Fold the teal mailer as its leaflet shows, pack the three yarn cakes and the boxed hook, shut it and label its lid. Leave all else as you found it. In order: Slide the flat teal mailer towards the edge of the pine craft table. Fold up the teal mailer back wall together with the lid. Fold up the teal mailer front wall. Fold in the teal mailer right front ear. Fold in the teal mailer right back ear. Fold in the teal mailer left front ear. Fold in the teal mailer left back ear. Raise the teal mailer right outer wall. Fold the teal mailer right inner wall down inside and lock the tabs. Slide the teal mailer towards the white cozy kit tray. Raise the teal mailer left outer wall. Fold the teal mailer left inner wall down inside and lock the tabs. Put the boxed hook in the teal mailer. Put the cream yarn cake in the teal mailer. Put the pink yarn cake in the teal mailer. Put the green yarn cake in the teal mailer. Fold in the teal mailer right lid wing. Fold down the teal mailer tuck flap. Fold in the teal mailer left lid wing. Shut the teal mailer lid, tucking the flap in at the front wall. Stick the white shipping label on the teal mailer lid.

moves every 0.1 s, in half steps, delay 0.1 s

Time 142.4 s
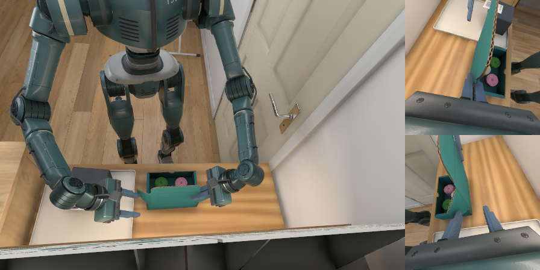C556 R481690304570571510514500401048e396658358 L522689311436576491486500599002e554643391

R540500514
R544500507
R542500494
R541500484
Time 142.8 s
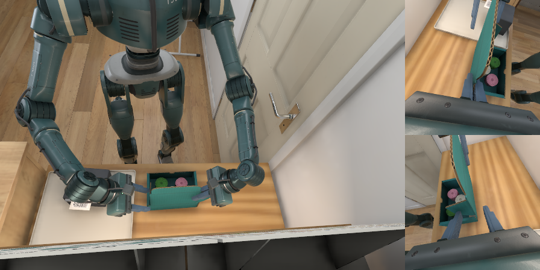C556 R488690307570571511515500401048e402658357 L522689311436576490485500599002e554643391

R531500483
hold
hold
hold
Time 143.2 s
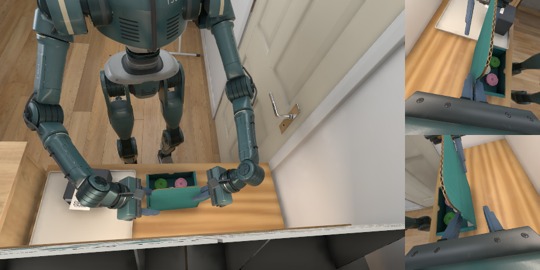C556 R494690305570571511515500401048e406658355 L522689311436576490484500599002e554644391

R501500504500498500460
R501500507500494500460
R503500508500492500460
R501500507500492500461
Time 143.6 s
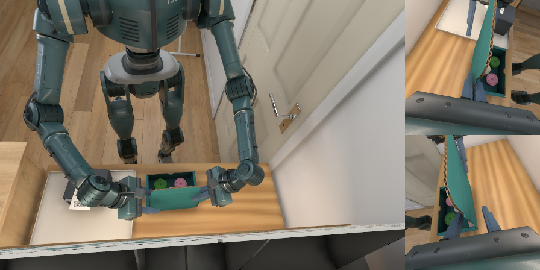C556 R494690306569571513518500402034e406658355 L522689310436576489484500599002e554644391

R500500506
hold
hold
hold
